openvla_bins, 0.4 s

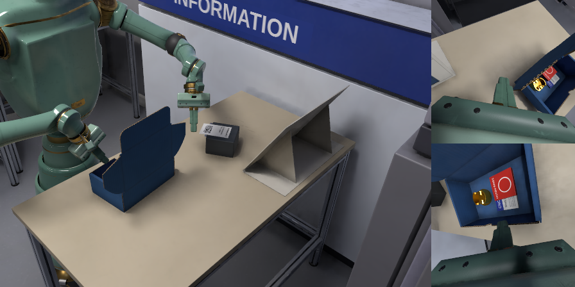R -375 54 1376, 38 61 70, -56 75 -36, 0. L -75 -52 1412, 0 100 -3, -100 0 -6, 0. Base. Camera 961, 3 -81 -58

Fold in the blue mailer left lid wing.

127 137 136 128 128 128 0 98 129 131 128 125 127 0 128 128 128
